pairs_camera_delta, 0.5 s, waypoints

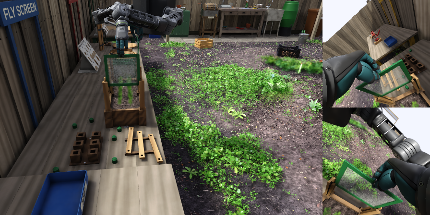R -160 -459 1539, 9 89 44, 98 -15 10, 0, tips 15 40 124, 24 53 125, 6 53 126, -10 43 56. L -210 -282 1197, 2 92 39, -16 -38 91, 0, tips 15 -42 124, 25 -55 125, 7 -56 125, -10 -43 55. Base. Camera 1481, 2 -88 -47

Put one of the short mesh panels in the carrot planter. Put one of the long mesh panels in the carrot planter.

R: position x=-1 y=+91 z=+50 thumb thumb_x=+5 thumb_y=+45 thumb_z=-30 index index_x=-6 index_y=-24 index_z=-14 middle middle_x=-3 middle_y=-25 middle_z=-17 ring ring_x=+0 ring_y=+0 ring_z=+0 | L: position x=-2 y=+93 z=+50 rotation rx=+0.0 ry=+0.0 rz=+0.1 thumb thumb_x=+5 thumb_y=-42 thumb_z=-29 index index_x=-6 index_y=+22 index_z=-11 middle middle_x=-3 middle_y=+25 middle_z=-16 ring ring_x=+0 ring_y=+0 ring_z=+0 | base forward=+0 left=+0 turn_left=+0.0
